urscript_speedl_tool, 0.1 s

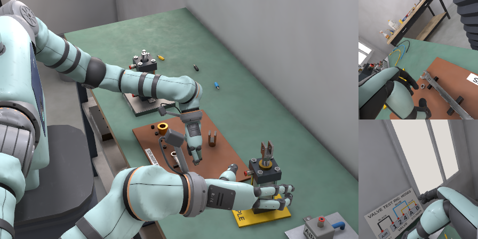R 114 576 565, 56 39 73, 80 -4 -59, 81, tips 13 -10 103, 18 89 104, 3 90 105. L 14 1006 1075, -1 100 -1, -29 0 96, 13, tips 14 -21 90, 14 -58 92, 6 -36 62. Base. Camera 1066, -2 62 78, 100 3 0

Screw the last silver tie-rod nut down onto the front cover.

speedl(in_tool([0.000, 0.000, 0.000, 0.00, 0.00, 0.00]), a=5) # right
rq_move(0) # right
set_thumb([0.000, 0.000, 0.000]) # right
set_index([0.000, 0.000, 0.000]) # right
set_middle([0.000, 0.000, 0.000]) # right
speedl(in_tool([-0.030, -0.149, 0.060, -0.01, 0.00, 0.39]), a=5) # left
rq_move(215) # left
set_thumb([0.000, 0.000, 0.000]) # left
set_index([0.000, 0.000, 0.000]) # left
set_middle([0.000, 0.000, 0.000]) # left
set_base([0.000, 0.000, 0.00])
